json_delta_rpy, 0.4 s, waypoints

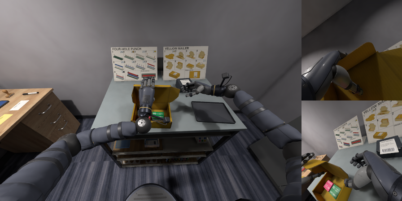R 599 -229 1026, -12 91 -39, 99 12 -1, 53, tips 15 14 124, 21 83 126, 4 82 126, -12 81 122, -27 83 110. L 588 -26 1062, 93 -14 -33, -33 5 -94, 96, tips 15 12 123, 21 -105 125, 4 -106 125, -13 -107 121, -28 -105 102. Base. Head -2 44. Camera 132 -4 1411, 72 -2 -70, -3 -100 0

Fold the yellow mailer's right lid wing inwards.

{"right": {"position": {"x": 51.1, "y": 9.6, "z": -2.5}, "rotation": {"roll": 2.5, "pitch": 0.4, "yaw": -0.5}, "grip": 0.52, "thumb": {"thumb_x": 0.0, "thumb_y": -0.7, "thumb_z": 0.0}, "index": {"index_x": 0.0, "index_y": -4.1, "index_z": 0.0}, "middle": {"middle_x": 0.0, "middle_y": -2.4, "middle_z": 0.0}, "ring": {"ring_x": 0.0, "ring_y": -1.3, "ring_z": 0.0}, "little": {"little_x": 0.0, "little_y": -0.7, "little_z": 0.0}}, "left": {"position": {"x": 0.5, "y": 1.4, "z": 0.0}, "rotation": {"roll": 0.1, "pitch": 0.3, "yaw": 0.1}, "thumb": {"thumb_x": 0.1, "thumb_y": 0.3, "thumb_z": -0.2}, "index": {"index_x": 0.0, "index_y": -0.7, "index_z": -0.3}, "middle": {"middle_x": 0.1, "middle_y": 0.6, "middle_z": -0.2}, "ring": {"ring_x": 0.0, "ring_y": -0.6, "ring_z": -0.3}, "little": {"little_x": 0.0, "little_y": -0.2, "little_z": 0.1}}, "base": {"forward": 0.1, "left": 0.0, "turn_left": 0.0}}
